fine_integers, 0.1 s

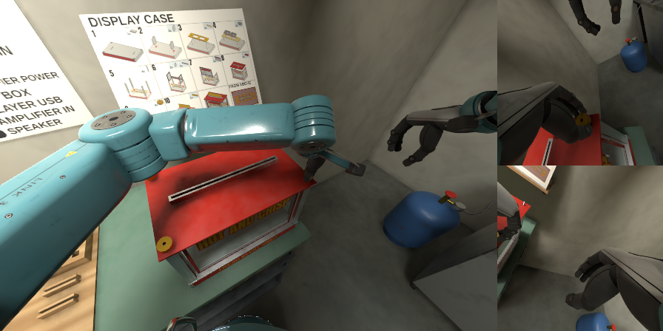R 439 -360 371, 0 0 -100, 100 0 0, 36, tips 15 21 124, 21 72 125, 4 72 126. L 437 -161 304, 0 0 -100, -86 51 0, 22, tips 15 -27 124, 21 -65 125, 4 -65 125. Base. Head 0 45. Camera 120 0 645, 71 0 -70, 0 -100 0
43909,-36048,37111,-22192,-22227,-34,3596,1481,2112,12437,2112,7192,12545,426,7223,12567,43750,-16061,30369,-15497,27316,-16,2246,1453,-2748,12381,2109,-6459,12501,408,-6529,12530,0,0,0,9,7794

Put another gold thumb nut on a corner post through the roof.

43901,-36051,37058,-22186,-22222,-24,3596,1492,2093,12438,2108,7120,12546,429,7229,12564,43750,-16059,29769,-15491,27317,-1,789,1614,-4135,11984,2036,-5632,12242,433,-5946,12330,0,-1,0,32,7788
